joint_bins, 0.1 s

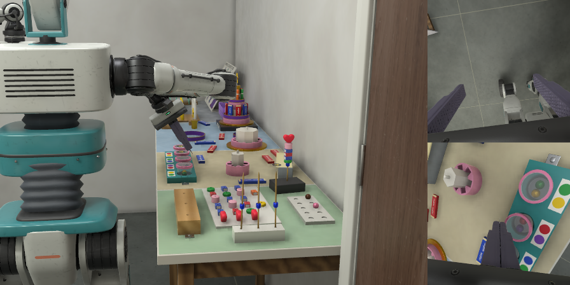R joints 71 59 -82 112 -124 106 40, 437 -394 95, 9 -49 -87, -17 85 -50, 0. L joints 120 42 -95 106 -65 98 -115, 406 172 312, 0 0 -100, 0 -100 0, 128. Torso joints 374. Base. Camera -1341 -281 556, 96 -11 -24, -12 -99 0

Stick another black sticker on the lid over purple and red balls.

128 128 128 128 128 128 128 32 128 128 128 128 128 128 128 255 128 128 128 128
